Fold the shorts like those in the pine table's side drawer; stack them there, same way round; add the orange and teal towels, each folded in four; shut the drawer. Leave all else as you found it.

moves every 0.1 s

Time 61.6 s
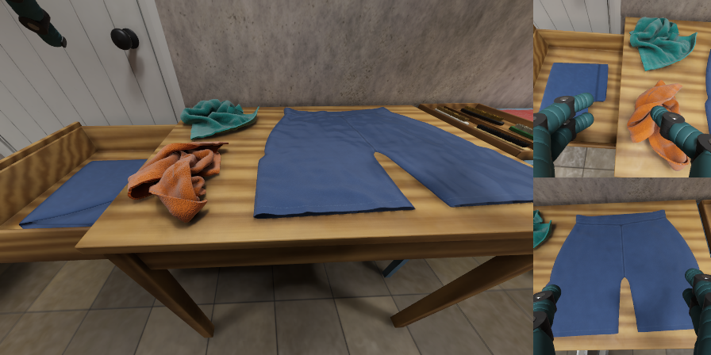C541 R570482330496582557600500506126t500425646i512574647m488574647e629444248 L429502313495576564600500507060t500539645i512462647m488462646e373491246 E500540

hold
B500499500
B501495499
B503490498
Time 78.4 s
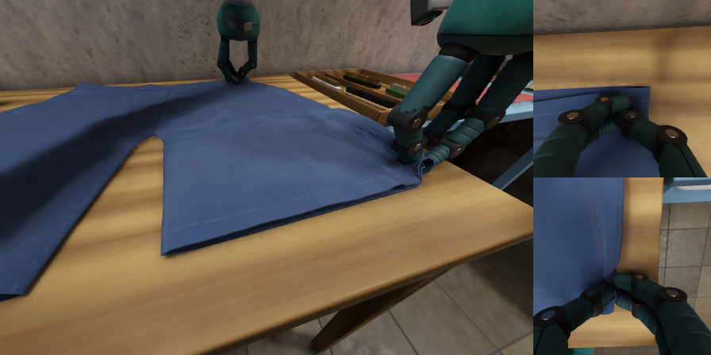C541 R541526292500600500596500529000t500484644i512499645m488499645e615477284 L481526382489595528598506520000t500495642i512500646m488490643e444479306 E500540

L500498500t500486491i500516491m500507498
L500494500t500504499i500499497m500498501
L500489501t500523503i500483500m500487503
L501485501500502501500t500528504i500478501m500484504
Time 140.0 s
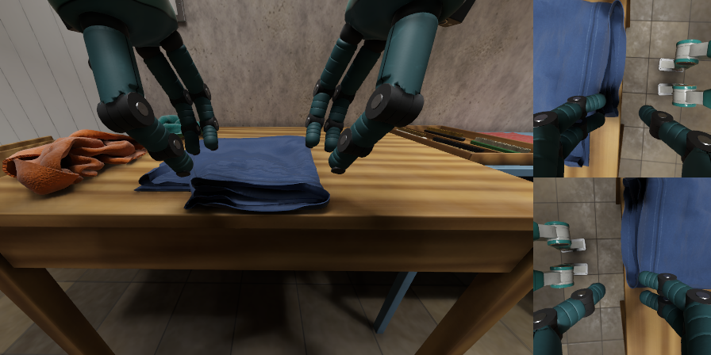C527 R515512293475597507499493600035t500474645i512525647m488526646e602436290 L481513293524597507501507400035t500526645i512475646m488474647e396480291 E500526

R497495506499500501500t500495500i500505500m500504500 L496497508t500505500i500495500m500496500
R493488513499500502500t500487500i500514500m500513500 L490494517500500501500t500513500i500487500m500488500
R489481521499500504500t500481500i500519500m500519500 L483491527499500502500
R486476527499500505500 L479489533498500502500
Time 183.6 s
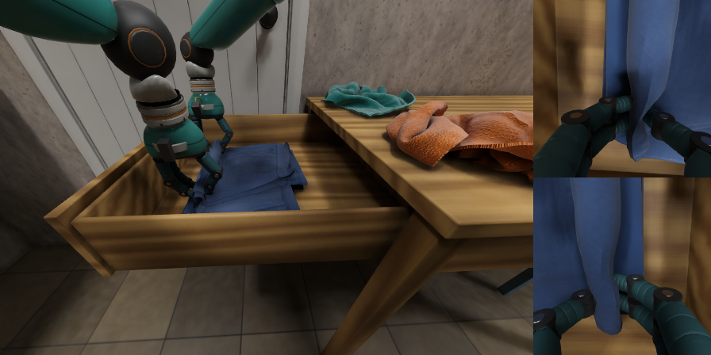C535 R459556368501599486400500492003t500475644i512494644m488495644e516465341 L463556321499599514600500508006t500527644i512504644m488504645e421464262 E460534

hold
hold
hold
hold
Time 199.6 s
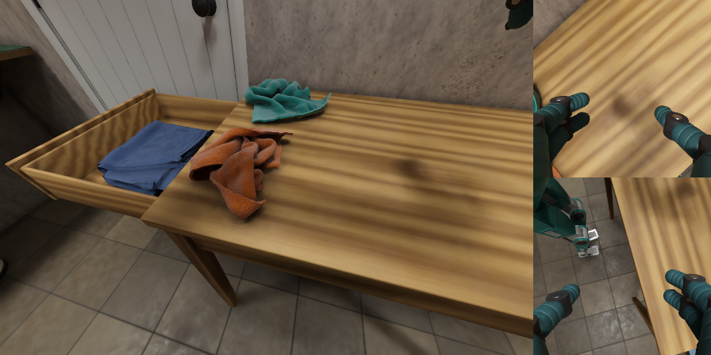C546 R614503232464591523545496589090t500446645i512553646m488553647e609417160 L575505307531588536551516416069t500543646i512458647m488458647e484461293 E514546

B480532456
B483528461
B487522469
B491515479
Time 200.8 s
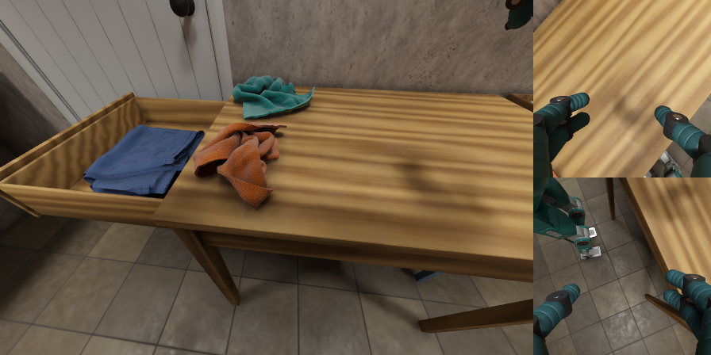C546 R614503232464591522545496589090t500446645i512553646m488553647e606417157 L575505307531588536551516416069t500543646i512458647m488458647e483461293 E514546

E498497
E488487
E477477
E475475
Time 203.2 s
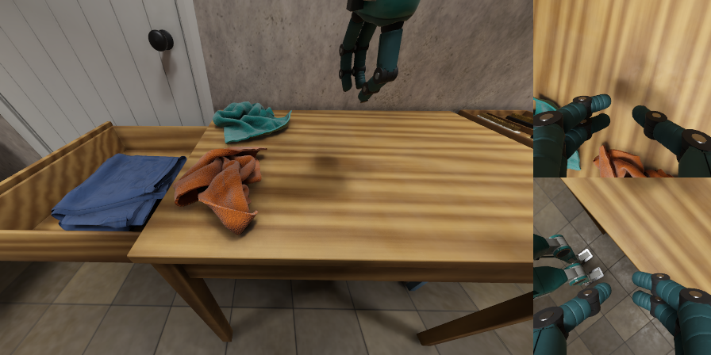C541 R572525273468593518563507578019t500481645i512517646m488517646e636450203 L537520332514596523512522403021t500519644i512481646m488480645e457468297 E509540

R466517526497508501500t500506498i500496499m500496499 L476511516499511507500m500498501e490499502
R466517526497508501500t500512496i500492497m500492497 L475511517499511507500i500497501e490498502
R466516526497508500500t500500501i500501501m500501501 L476510516499511507500
R465516524497508500500m500503501 L475511516499511508500
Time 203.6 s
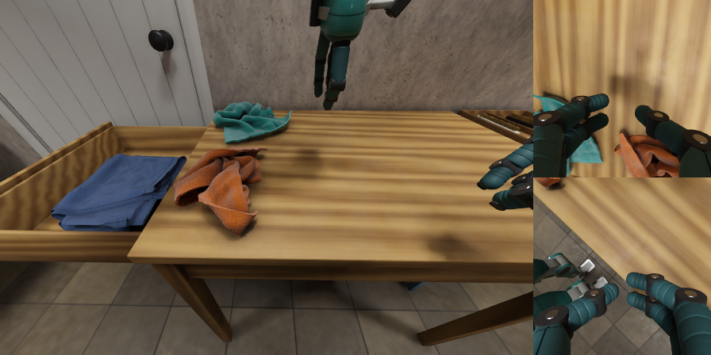C541 R557532284469594517571511570010t500486644i512514646m488513646e634472224 L526525339508598520493521402027t500522645i512478646m488478646e453468298 E509540

R465514521497509500500 L475511516499511508500
R467511515496511501500 L476511515498511507500
R468508511495513502500 L478511513498511507500
R468507507494514503500t500499500 L481511510498512505500
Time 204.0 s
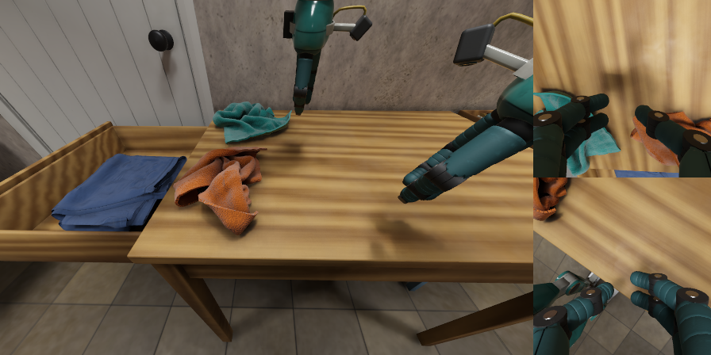C541 R542536290471594515581516556017t500483646i512517647m488516646e625484240 L516530345501599517475517405027t500522645i512478646m488478646e451469298 E509540

R468506505493515503500 L483511506498513503500
R468505505493515503500 L485511503497513502500
R467505505494514503500 L487510501496512501500
R468505505494514502500 L488511500496512501500
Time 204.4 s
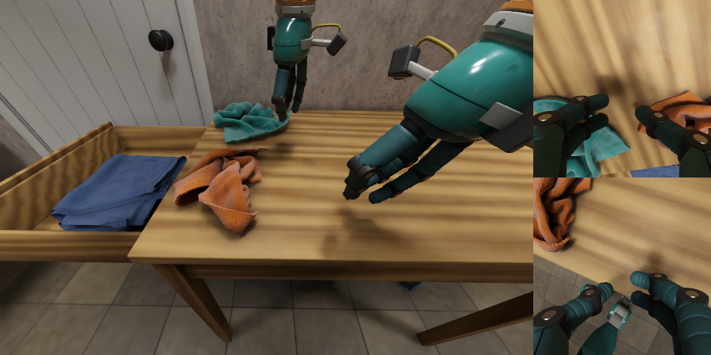C541 R528539292470595512590524535018t500482646i512517647m488517646e615491251 L509535346501599512457511410027t500522645i512478646m488478646e447472298 E509540

R468505505493514502500 L488511500497513501500
R468505506493515503500 L488511500497513501500
R468506505493515503500e475510518 L488511500496512501500
R468506505494514503500 L488511500496512502500
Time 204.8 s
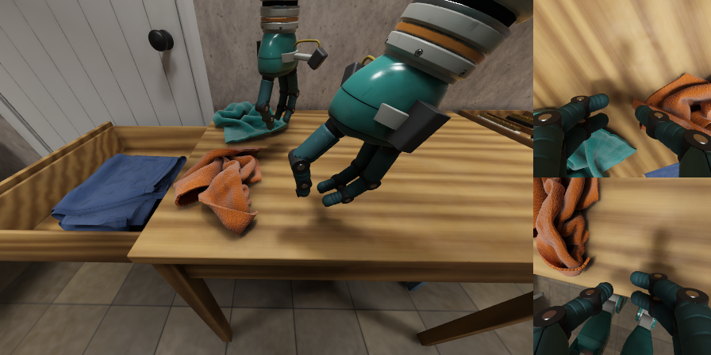C541 R514541294469595509595530512018t500482646i512517647m488517646e603496260 L504539346502600506441506420027t500522645i512478646m488478646e443474298 E509540

R468505505494514503500 L488510500496513502500
R468505505494514503500 L488510500497513501500
R470505505494514502500 L488511500497512501500
R475504504495511502500e474517504 L490509500497510501500
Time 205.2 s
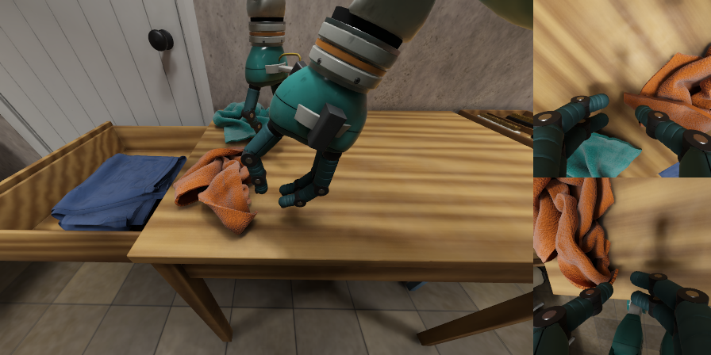C541 R501543296467594507594533490018t500482646i512517647m488517646e591500265 L499544345501600501427501432027t500522645i512478646m488478646e441477298 E509540

R482503503496508502500e475527496 L493506501498507501500
R491502501e484522494 L497503500499504500500
Re494509497
L500499500500500500500
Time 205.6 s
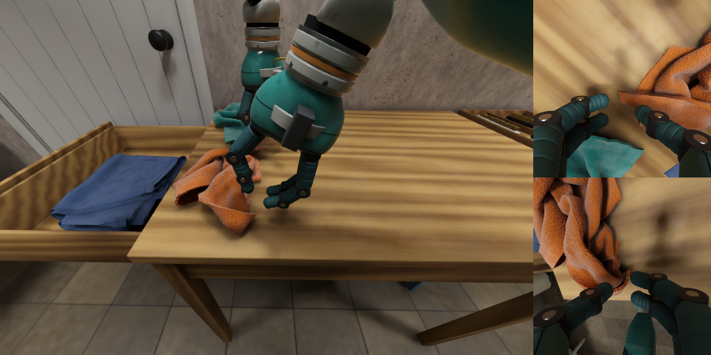C541 R497544296466594506593534484018t500482646i512517647m488517646e584508264 L498545346501600500423500436027t500522645i512478646m488478646e441477298 E509540

hold
R500501500 L500501500
R500503500500500499500 L500503500500501501500
R499506500499501497500 L500505500499503501500
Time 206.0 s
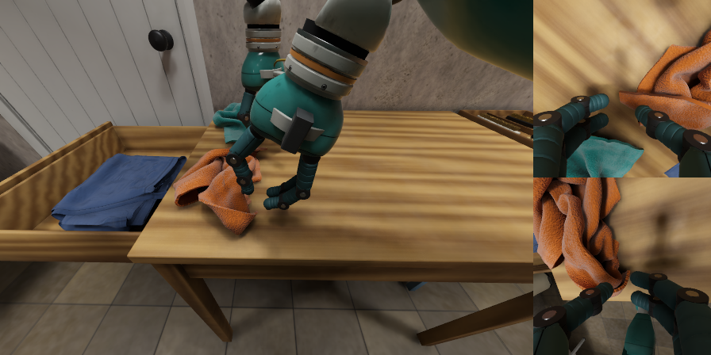C541 R497545296467594506593533484018t500482646i512517647m488517646e584508264 L498546346500600500423500437027t500522645i512478646m488478646e441477298 E509540

R498509499499500495500e490505501 L501508500499505502500
R498512498499500495500e488507500 L501511499498507502500
R499514498499500495500e490506500 L501513499498507502500
R499515499499500495500 L501513499499507502500
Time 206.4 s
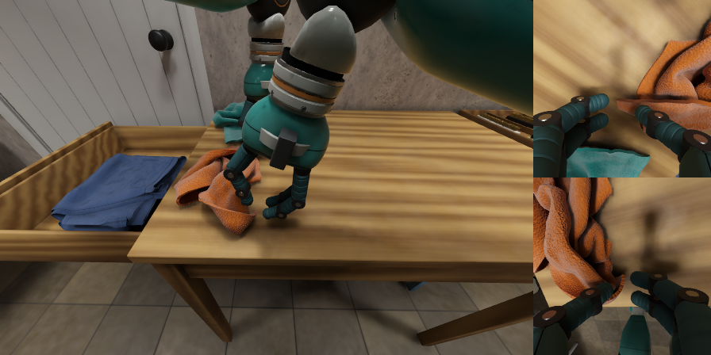C541 R497550295475597504595526483018t500482646i512517647m488517646e580510264 L498550345497600497417496444027t500522645i512478646m488478646e445479297 E509540

R499516499 L501515500
R499516499 L500516500500502501500
R500514499 L500515500
R500509500 L500512500
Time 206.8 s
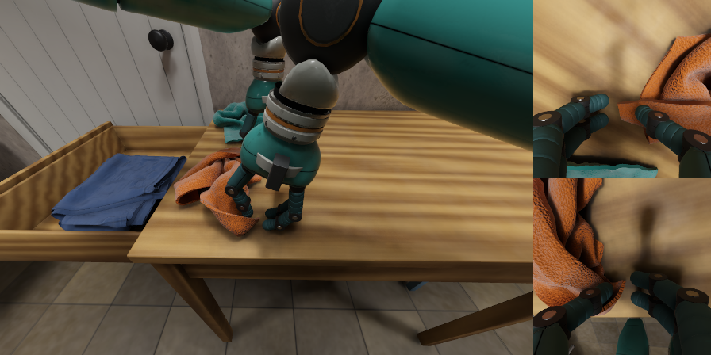C541 R496556295476597504596524483018t500482646i512517647m488517646e578513263 L498557345495600497415495447027t500523645i512478646m488478646e448483296 E509540

R500505501 L500507500
hold
hold
Lt500501500
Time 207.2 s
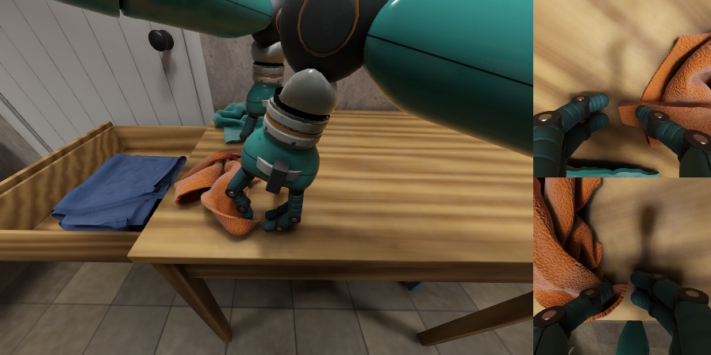C541 R496557295476597504596524483018t500482646i512517647m488517646e578513263 L498558345495600497415494447028t500523645i512478646m488478646e448484296 E509540

hold
hold
hold
L500501500
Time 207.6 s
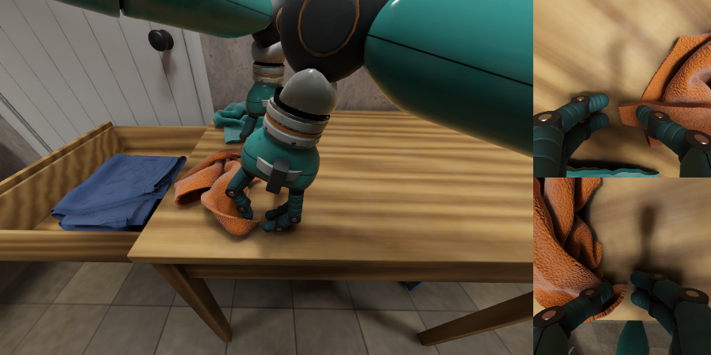C541 R496557295476597504596524483018t500482646i512517647m488517646e578513263 L498558345495600497415494447028t500523645i512478646m488478646e448484296 E509540

R500500500 L500502500
hold
Rt500501500 Lt500500501
hold
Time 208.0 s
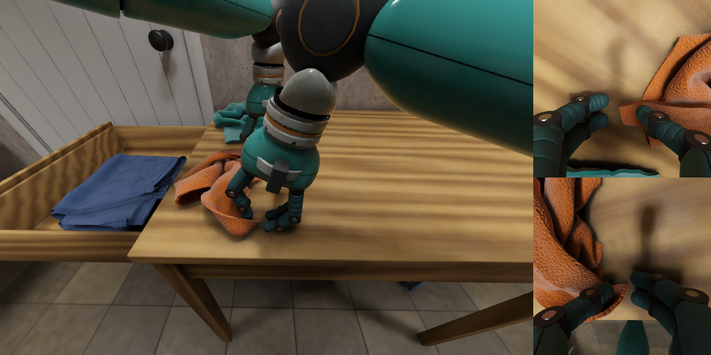C541 R496557295476597504596524483018t500482646i512517647m488517646e578513263 L498558345495600497415494447028t500523645i512478646m488478646e448484296 E509540

hold
hold
hold
Lt500501500
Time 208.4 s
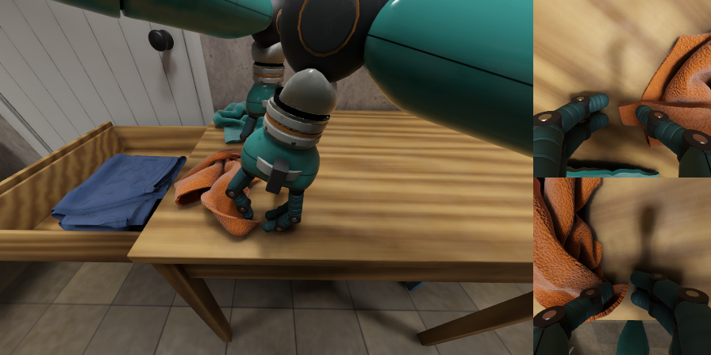C541 R496557295476597504596524483017t500482646i512517647m488517646e578513263 L498558345495600497415494447028t500523646i512478646m488478646e448484296 E509540

hold
hold
hold
hold
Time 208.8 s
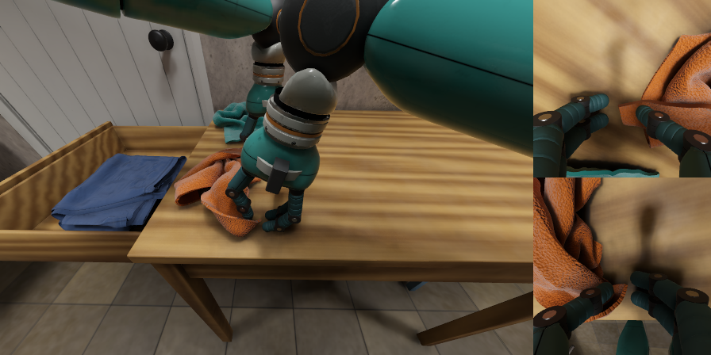C541 R496557295476597504596524483017t500482646i512517647m488517646e578513263 L498558345495600497415494447028t500523645i512478646m488478646e448484296 E509540

hold
hold
Rt500500499
hold
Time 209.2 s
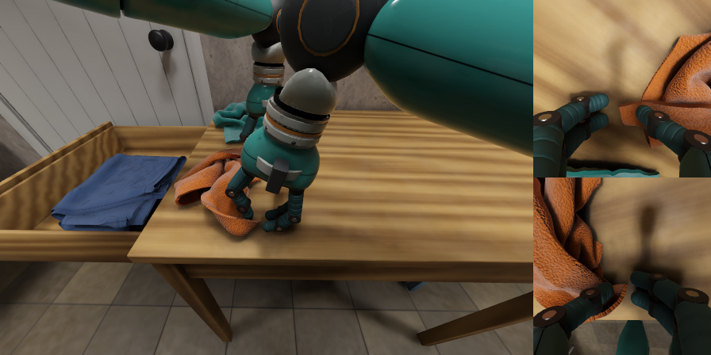C541 R496557295476597504596524483017t500482645i512517647m488517646e578513263 L498558345495600497415494447028t500523645i512478646m488478646e448484296 E509540

R500500499t500505500i500494500m500496500 Lt500495500i500505500m500505500
R499501498t500504501
R499501496i500494499m500496500 Lt500495500i500505500m500505500
R499501495t500505500i500494499m500496500 Lt500495500i500505500m500505500
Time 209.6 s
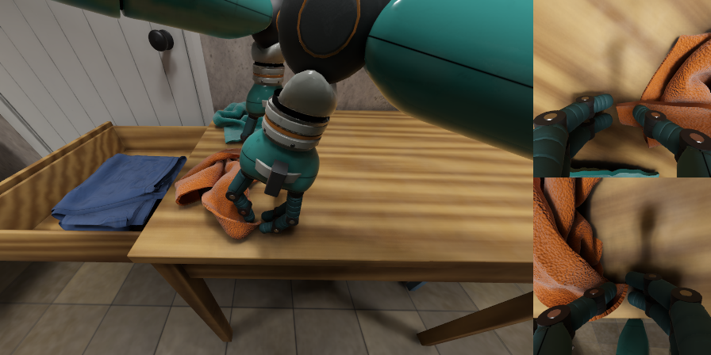C541 R496557294476597504596524483009t500486646i512511647m488513646e578514262 L498558345495600497415494447020t500520646i512483647m488483646e448484296 E509540

R499501496t500506500i500494500m500496500 Lt500495500i500505500m500505500
Rt500506500m500496500 Lt500494500i500505500m500505500
Rt500506500i500495500m500495500 Lt500494500i500505500m500505500
Rt500506500i500495500m500495500 Lt500494500i500505500m500505500
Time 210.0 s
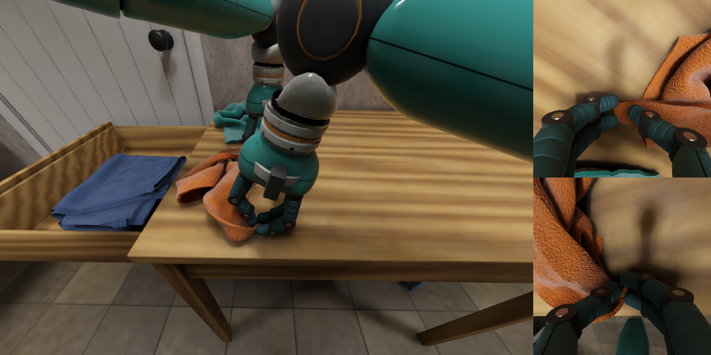C541 R496557293476597504596524483000t500492646i512505647m488508647e578514262 L498558345495600497415494447008t500513646i512489647m488489647e448484296 E509540

Rt500506499i500495500m500495500 Lt500494500i500505500m500505500
Rt500506499i500496500m500494500 Lt500494500i500505500m500505500
Rm500493499 Lt500494500i500505500m500505500
Rt500506497i500496498m500495498 Lt500494500i500505500m500505500
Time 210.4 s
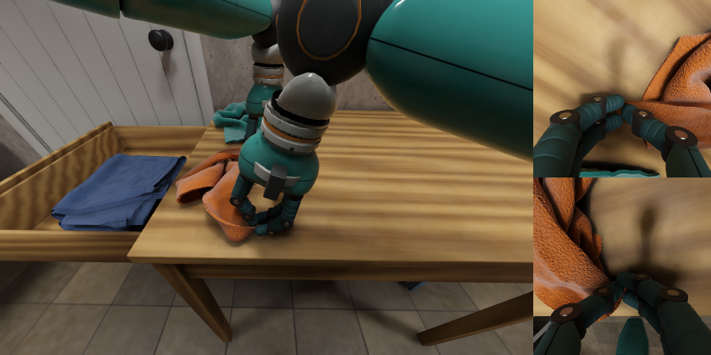C541 R496557293476597504596524483000t500493647i512503648m488507649e578514262 L498558345495600497415495447000t500507646i512494647m488494647e448484296 E509540

Rt500517491i500487494m500486493 Lt500494500i500505500m500505500
Rt500526485i500480490m500479489 Lt500496498i500503499m500503499
Rt500530481i500478487m500475486 Lt500485492i500512494m500512494
Rt500528482m500476487 Lt500476485i500520490m500519490
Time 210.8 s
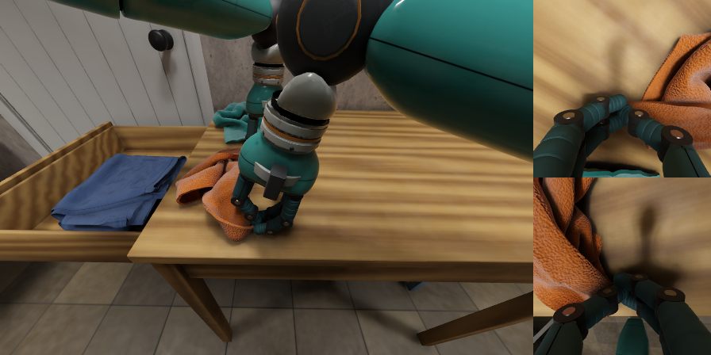C541 R496557293476597504596524483000t500500644i512499646m488504647e578514262 L498558345495600497415495447000t500503645i512497646m488498646e448484296 E509540

Lt500473482i500522487m500521488
Lt500475483i500521488
Lt500476484
hold
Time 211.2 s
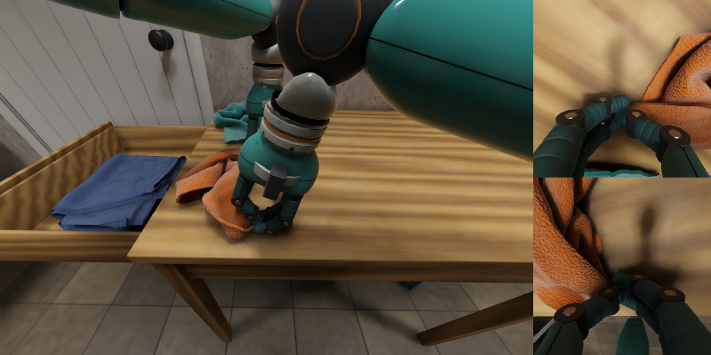C541 R496557293476597504596524483000t500500644i512498646m488504647e578514262 L498558345495600497415495447000t500500644i512499646m488499646e448484296 E509540

R500499500t500521485i500484490m500481489
R500495500t500506494i500498496m500495495
R502490500t500485500i500513500m500514499
R505486499t500478501i500526501m500524500e502500499
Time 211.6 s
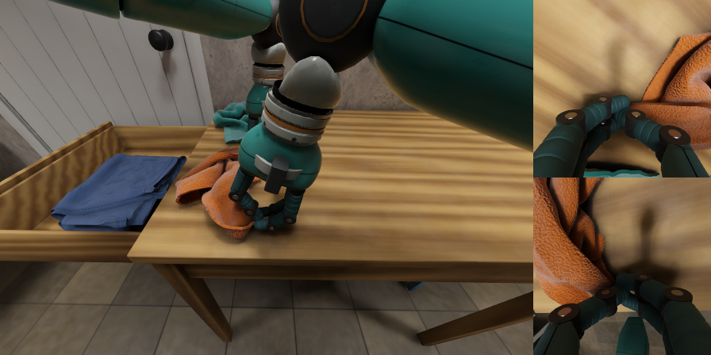C541 R496554293476597504596524483000t500496642i512504644m488508645e578513263 L498558345495600497415495447000t500500644i512499646m488499646e448484296 E509540

R507484499t500468504m500526502e503501498 Li500519489
R508484499500500501500t500478502i500519501e506500498
R510483499501500501500t500490501m500506501e509498498
R511484499501500501500t500499500m500501500
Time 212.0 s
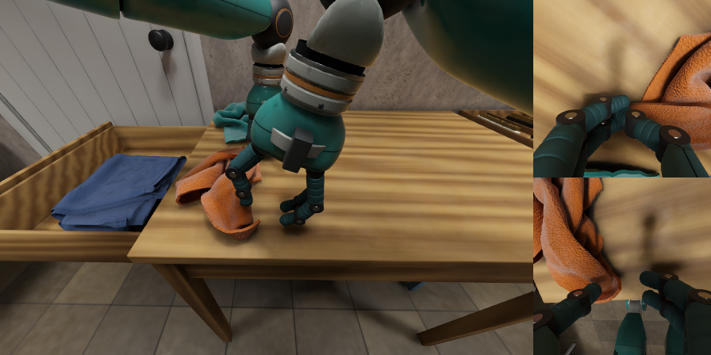C541 R500547293475597505595526484042t500469646i512527646m488529647e581513262 L498558345495600497415495447000t500500644i512499646m488499645e448484296 E509540

R510485498500500502500m500499500
R509489499
R506493499
hold
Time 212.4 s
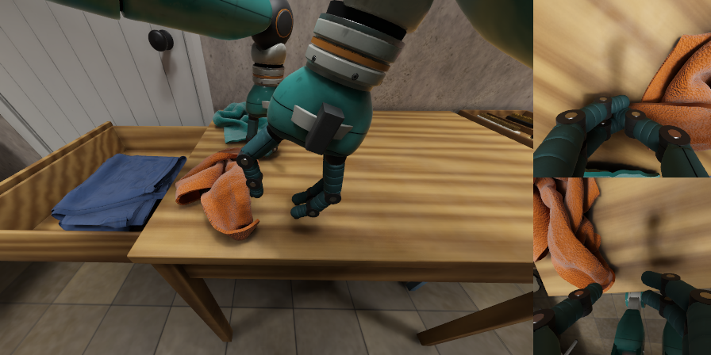C541 R503543292473596505595527483041t500471645i512528646m488528647e584512261 L498558345495600497415495447000t500499644i512499646m488499645e448484296 E509540

R501499500
hold
hold
L499501500
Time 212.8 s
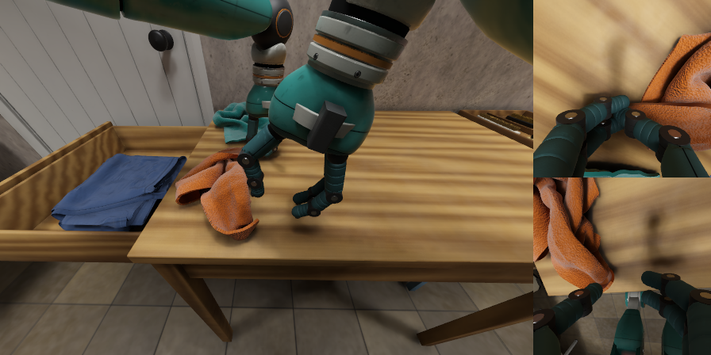C541 R504543292473596505595527483041t500471645i512528646m488528647e584512261 L498558345495600497415495447000t500499644i512499646m488499645e448484296 E509540

L498501500
L497502499
L498502499
L499502500
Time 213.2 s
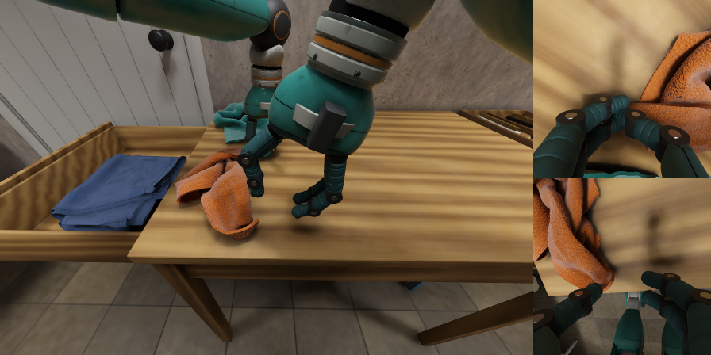C541 R504543292473596505595527483041t500471645i512528646m488528647e584512261 L497559345495600497415495447000t500499644i512499646m488500645e447484296 E509540

L499502500
L501502500
L504502501
L508502502
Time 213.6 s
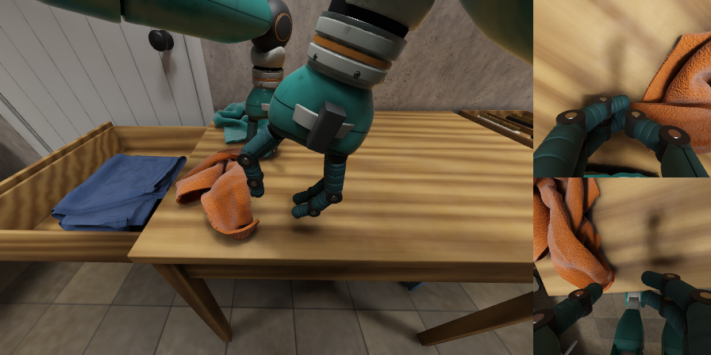C541 R504543292473596505595527483041t500471645i512528646m488528647e584512261 L498560345495600497415495447000t500499644i512500646m488500645e448485296 E509540

L510501502m500518490
L511501502
L510501502
L510501502
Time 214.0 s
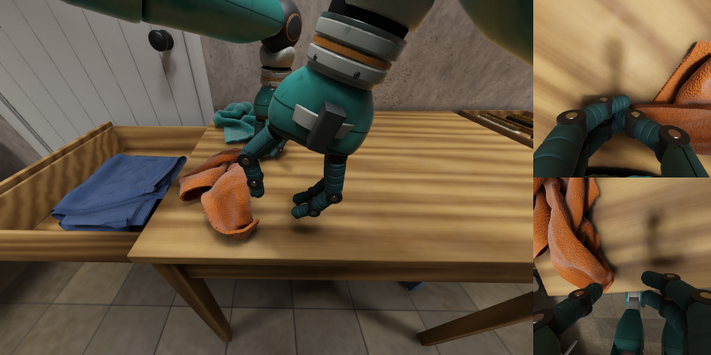C541 R504543292473596505595527483041t500471645i512528646m488528647e584512261 L502560346495600497415494447000t500499644i512500645m488501645e454485295 E509540

L510502502
L511502501
L510501501
L511501502
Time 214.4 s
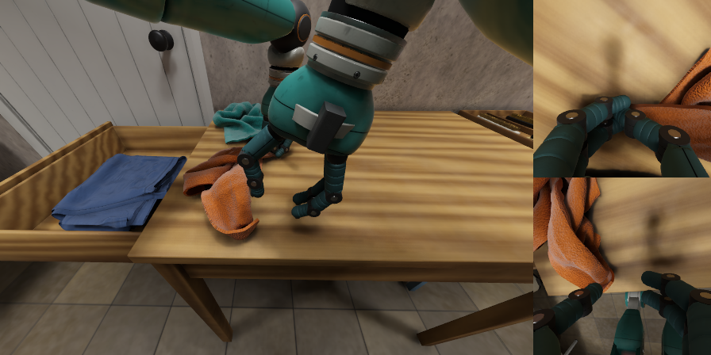C541 R504543292473596505595527483041t500471645i512528646m488528647e584512261 L506560347495600497415494447000t500499644i512500645m488501645e461484293 E509540

L511502502t500478485
L511502502
L510501502
L509501501
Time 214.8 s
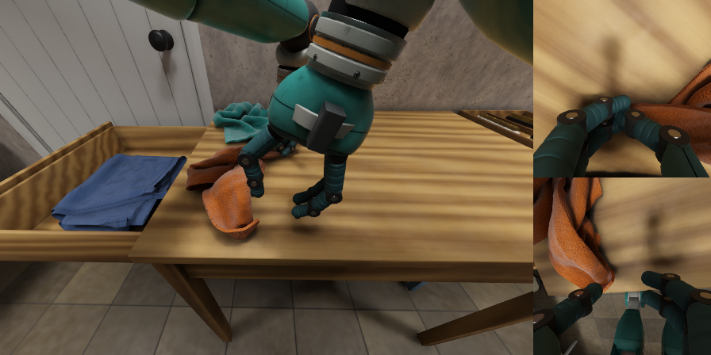C541 R504543292473596505595527483041t500471645i512528646m488528647e584512261 L510560348495600497415494447000t500499644i512500645m488502644e470484290 E509540

L506501501
hold
hold
hold
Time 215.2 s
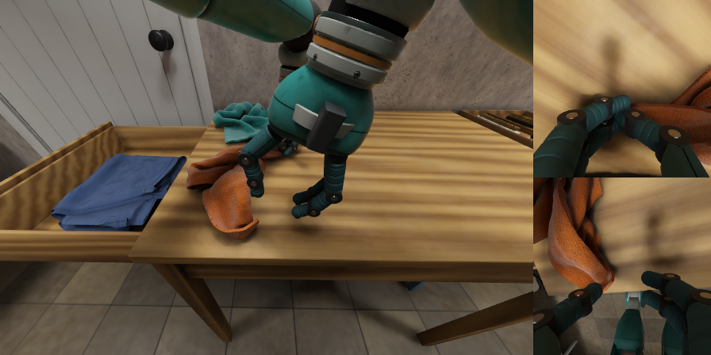C541 R504543292473596505595527483041t500471645i512528646m488528647e584512261 L511560348495600497415494447000t500499643i512501645m488502644e474484288 E509540

L500499500t500480487i500516491m500514492
L499498500t500495495i500502497m500501498
L497495500t500516501i500482501m500482502
L496493499t500522501i500476501m500476501
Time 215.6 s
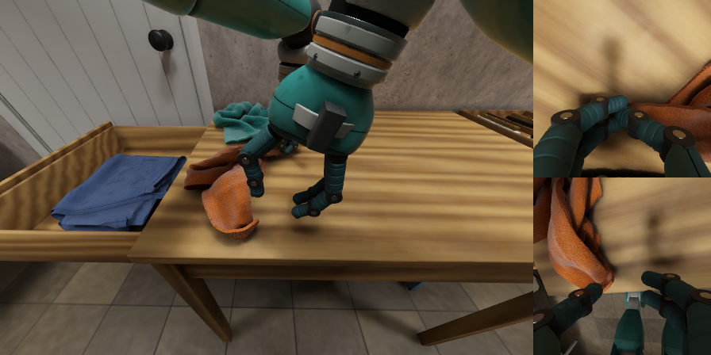C541 R504543292473596505595527483041t500471645i512528646m488528647e584512261 L510558348495600498415495447000t500505643i512493645m488494645e470483290 E509540

L495491499t500527503m500478502
L495492498i500485501m500484501
L495491499
L496492499
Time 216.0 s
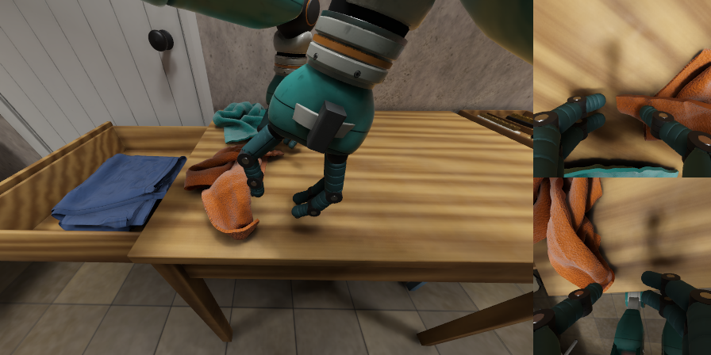C541 R504543292473596505595527483041t500471645i512528646m488528647e584512261 L508554347495600498415495447037t500528645i512474647m488474647e463482293 E509540

L497493499
L497495499
hold
hold
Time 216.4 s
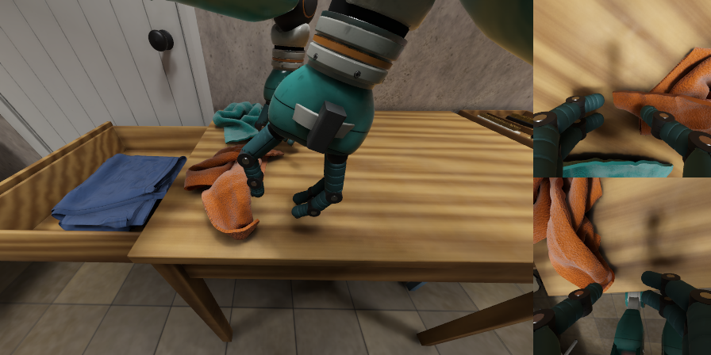C541 R504543292473596505595527483041t500471645i512528646m488528647e584512261 L507553347495600497415495447038t500528645i512473647m488473647e460481294 E509540

hold
L500506500
L500512499
L500515499
